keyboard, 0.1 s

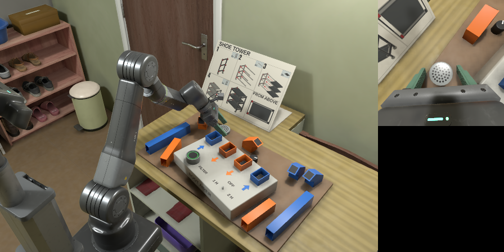R 109 924 1137, 58 81 -5, -9 0 -100, 78. Base. Camera 956, -3 62 78, 100 5 0

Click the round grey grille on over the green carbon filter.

> f1
